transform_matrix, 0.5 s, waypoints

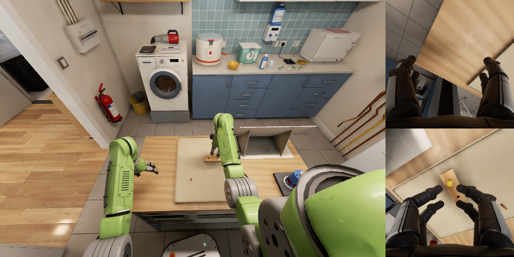R 520 -284 945, 0 0 -100, -78 62 0, 26, tips 18 -21 146, 18 21 147, -18 21 146, -18 -21 146. L 455 151 979, 0 0 -100, 31 -95 0, 126, tips 18 74 147, 18 -74 147, -18 -74 147, -18 74 147. Base. Camera 110 -21 1649, 66 -18 -73, -26 -97 0
right matrix: -0.624 -0.782 0.001 0.520 -0.782 0.624 -0.003 -0.284 0.001 -0.003 -1.000 0.945; gripper: 0.026; thumb: 0.018 -0.021 0.146; index: 0.018 0.021 0.147; middle: -0.018 0.021 0.146; ring: -0.018 -0.021 0.146
left matrix: 0.950 0.313 0.002 0.455 0.313 -0.950 0.004 0.151 0.003 -0.003 -1.000 0.979; gripper: 0.126; thumb: 0.018 0.074 0.147; index: 0.018 -0.074 0.147; middle: -0.018 -0.074 0.147; ring: -0.018 0.074 0.147
base: 0.000 0.000 0.000

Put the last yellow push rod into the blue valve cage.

right matrix: -0.624 -0.782 0.002 0.520 -0.782 0.624 -0.004 -0.281 0.001 -0.004 -1.000 0.913; gripper: 0.025; index: 0.018 0.021 0.146; ring: -0.018 -0.020 0.146
left matrix: 0.950 0.313 0.002 0.455 0.313 -0.950 0.003 0.151 0.003 -0.003 -1.000 0.979
